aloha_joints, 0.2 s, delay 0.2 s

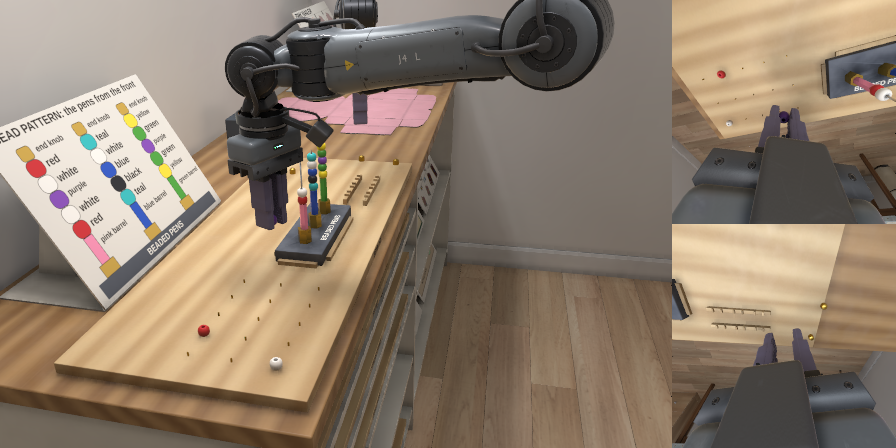R joints -2 48 -27 101 -70 -46 89, 300 -333 149, 0 0 -100, 22 -98 0, 26. L joints -14 3 -17 101 19 -87 -29, 336 177 144, 0 0 -100, -46 -89 0, 15. Torso joints 746. Base. Camera 65 935 502, 21 -88 -42, -98 -21 -4
[-0.239, 0.060, -0.292, 1.767, 0.324, -1.518, -0.505, 0.16, -0.028, 0.843, -0.472, 1.756, -1.222, -0.808, 1.560, 0.27, 0.746, 0.000, 0.000, 0.000]

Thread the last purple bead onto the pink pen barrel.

[-0.122, 0.129, -0.612, 1.827, 0.407, -1.661, -0.262, 0.12, -0.028, 0.843, -0.472, 1.756, -1.222, -0.808, 1.560, 0.27, 0.746, 0.000, 0.000, 0.000]
